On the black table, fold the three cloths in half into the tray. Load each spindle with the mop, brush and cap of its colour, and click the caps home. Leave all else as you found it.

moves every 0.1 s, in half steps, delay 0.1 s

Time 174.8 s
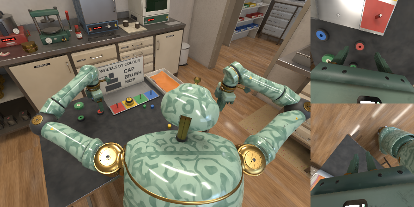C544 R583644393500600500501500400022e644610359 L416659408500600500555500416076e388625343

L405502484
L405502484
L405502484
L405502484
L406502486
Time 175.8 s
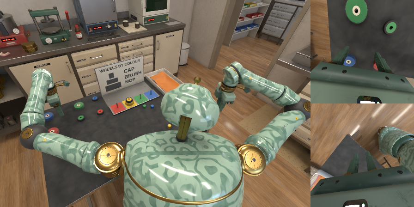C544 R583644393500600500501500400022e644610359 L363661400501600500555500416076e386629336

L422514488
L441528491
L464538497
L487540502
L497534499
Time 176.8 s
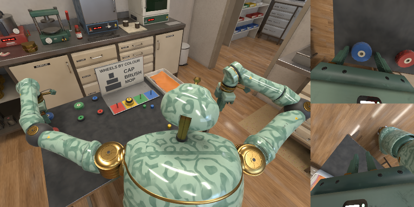C544 R583644393500600500501500400022e644610359 L346673398500600500555500416076e386632339

hold
L500498500500500500495
L500498500
L502498499500500500495
hold
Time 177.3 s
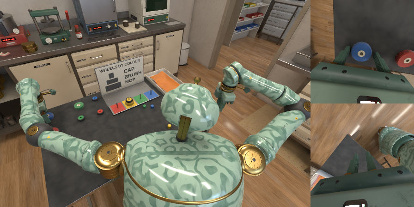C544 R583644393500600500501500400022e644610359 L347673398500600500555500416066e386632339

L499500498500500500495
hold
L500498500500500500495
L502498499
L502498499500500500495
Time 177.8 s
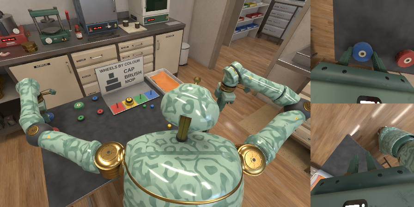C544 R583644393500600500501500400022e644610359 L346673398500600500555500416056e386632339

hold
hold
hold
L500486500500500500495
L502470499
L507452500
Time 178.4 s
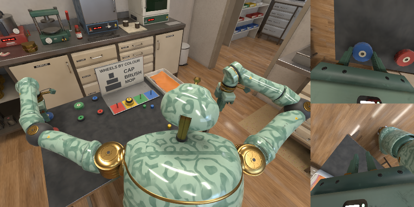C544 R583644393500600500501500400022e644610359 L347670398500600500555500416054e387631340

L516444502
L545454506
L574468510
L589482510
L595492513
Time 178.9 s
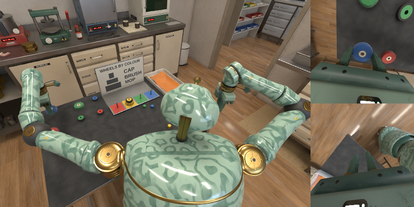C544 R583644393500600500501500400022e644610359 L361659400499600500555501416054e386629336

L598496513
L597496512
L597494512
L598494513
L597494515e503486512
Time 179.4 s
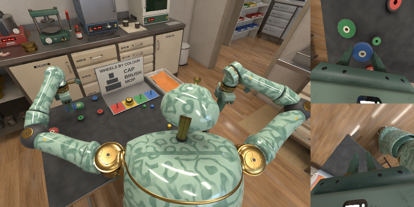C544 R583644393500600500501500400022e644610359 L388658404499600500555500416054e386628336

L597494515
L598494513
L597494512
L598494513502500499500
L597494515
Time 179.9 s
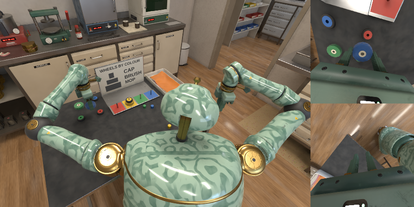C544 R583644393500600500501500400022e644610359 L414656408499600500555501416054e389624344

L594494518
L593496527
L589498536
L583498545
L580498550
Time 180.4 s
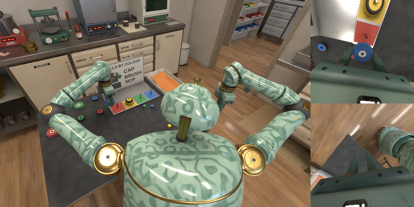C544 R583644393500600500501500400022e644610359 L439656416499600500555500416054e398620360

L580498550
L581498552
L580498555
L580500555
L579500553
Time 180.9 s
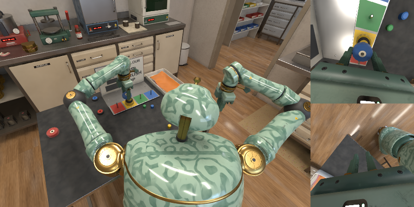C544 R583644393500600500501500400022e644610359 L462656431500600499555500416054e416617377

L579498553
L579498553
L579498553
L576498552
L567498546
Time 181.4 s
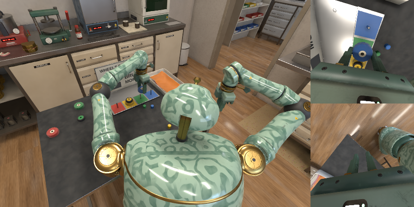C544 R583644393500600500501500400022e644610359 L484655445500600499555499416054e442616389

L553500536
L537504526
L523508516
L510508508
L502506503
